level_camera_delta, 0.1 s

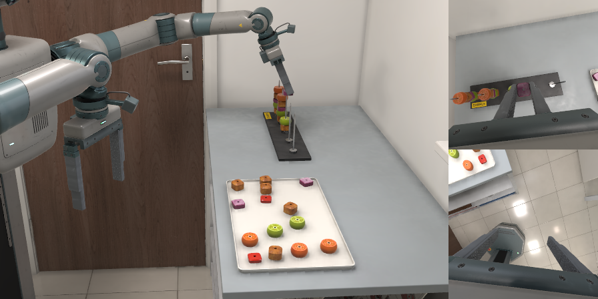R -260 569 1068, 0 100 0, -41 0 -91, 128. L 222 628 1907, 40 92 1, 5 -1 -100, 33. Base. Camera 1644, 0 41 91, 100 0 0

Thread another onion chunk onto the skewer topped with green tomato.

R500500500 L502510550501499499498 B500500500
